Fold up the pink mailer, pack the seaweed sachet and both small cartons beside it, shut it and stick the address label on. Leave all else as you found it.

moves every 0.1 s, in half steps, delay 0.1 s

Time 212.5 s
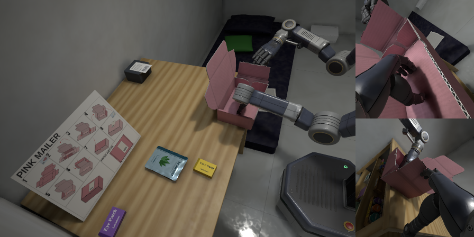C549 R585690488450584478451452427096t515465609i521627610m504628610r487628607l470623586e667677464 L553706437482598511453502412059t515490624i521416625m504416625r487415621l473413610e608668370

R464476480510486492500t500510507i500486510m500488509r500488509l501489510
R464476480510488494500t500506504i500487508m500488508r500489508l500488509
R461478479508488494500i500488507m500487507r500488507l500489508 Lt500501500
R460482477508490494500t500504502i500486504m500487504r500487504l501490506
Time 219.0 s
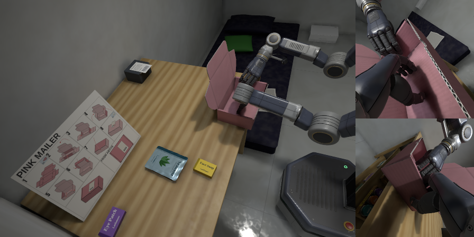C549 R566702472449586500466479408015t516546621i521578626m504576625r487574622l472575609e661677460 L553706438482598512453502412058t515489624i521417625m504416625r487415621l473413610e608668370

Ri500480496m500489497l500501500
hold
hold
R500498500503504501500t502521489i499484497m500490497r500495499 L501530493
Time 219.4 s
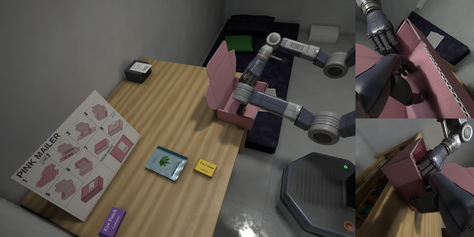C549 R566702472449586500466479408015t516546622i521578626m504575625r488573622l472574609e661677461 L553706438482598512453502412058t515489624i521417625m504416625r487415621l473413610e608668370

R502504499509506501500t501514494i499489498m500493498r500496499l500499500
R502510499511506500500t500509496i499491498m500494498r500497499
R500516500510506498500t500506498i500493499m500495499
R500522500510506498500t500504498i500495499m501496499r500498499l500501500
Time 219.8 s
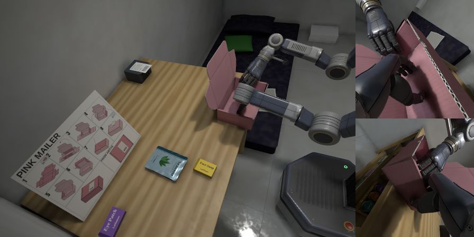C549 R566702472448585507462485409016t515545622i520578625m504575624r487573621l472574609e663678459 L553706438482598512453502412057t514489624i521417625m504416625r487415621l473413610e609668370

R500526500512506497500t501503499i500496500
R500526500t501502500i500496500m501497500r500499500
R499522503t502502500i500496500r501500500
hold
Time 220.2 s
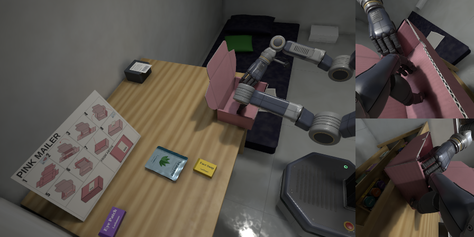C549 R566703472448584514460490409020t514543623i520579625m504576624r487573621l472575609e665679457 L553706438481598512453502412057t514489624i521417625m504416625r487415621l473413610e609668370

R500514504i501496500
Rt502507497i501495499r500499500
R500512504t504518491i500488498m500492498r500498500l501499500
Rt505530483i500480497m500488497r500496499
R500510504t506531482i500479497m500487497r500495499
R502508504l500499500
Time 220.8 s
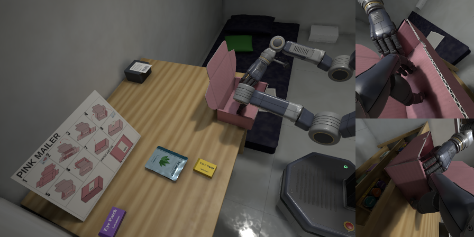C549 R566704472448585513460490409018t515545622i520579625m504576624r488574621l473574609e665679457 L553706438481598512453502412057t514489624i521417625m504416625r487415621l473413610e609668370

R502508506i500479496m501487497
R500506506
hold
R502504506
hold
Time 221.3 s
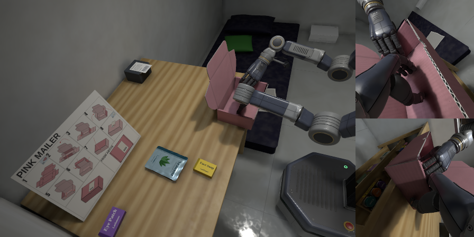C549 R566704472449585513460490409018t515545622i520579625m504576624r487574621l473573609e664679457 L553706438482598512453502412057t514489624i521417625m504416625r487415621l473413610e609668370

hold
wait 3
R502504506498502501500t505529484r500495499l500501500
R502502506494502502500
R503500507491502504500
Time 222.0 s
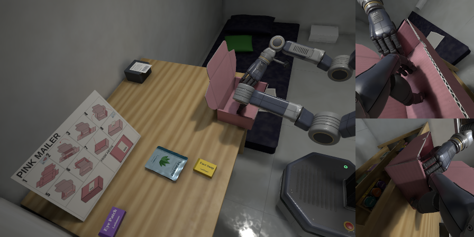C549 R566704472448585513460489409017t515545622i520579625m504576624r487574621l473573609e665679457 L553706438482598512453502412057t514489624i521417625m504416625r487415621l473413610e609668370

R502500506491502504500
R502498504491502504500m500487496r500494499l500498500
R502496504491500504500
R502494504489500505500
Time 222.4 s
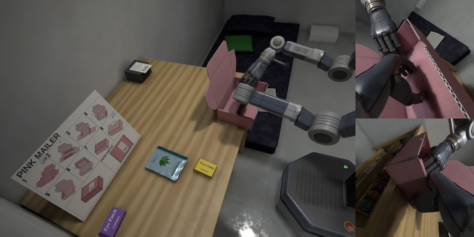C549 R566704472446584508460482410010t515547622i520573625m504573624r487573621l473574609e665679457 L553706438482598512453502412058t514489624i521417625m504416625r487415621l473413610e609668370

R502492504490500506500t506528484r501494499l500498500
hold
hold
hold
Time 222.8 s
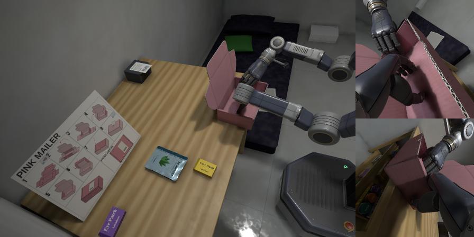C549 R566704472444583504460478411009t515546622i520571624m504571624r488571621l473573609e665679457 L553706438482598512453502412058t514489624i521417625m504416625r487415621l473413610e609668370

R502492504494500502500t506530483i500488497l500498500
hold
hold
hold
